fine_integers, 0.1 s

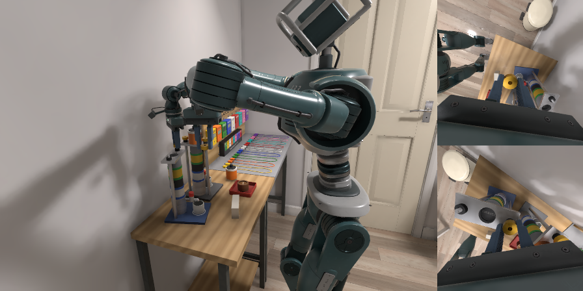R 572 -88 300, 1 0 -100, 55 -84 1, 28. L 400 110 363, -1 0 -100, 100 -7 -1, 27. Base. Camera 209 846 608, 18 -93 -31, -98 -18 -5
57211,-8822,29985,30040,9004,74,2785,40001,11029,36298,-22933,-21414,128,2705,0,0,0

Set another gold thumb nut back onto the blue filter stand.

57219,-8823,29914,29573,10438,70,1789,40016,11046,36252,-22978,-21370,117,1798,-10,-2,-1
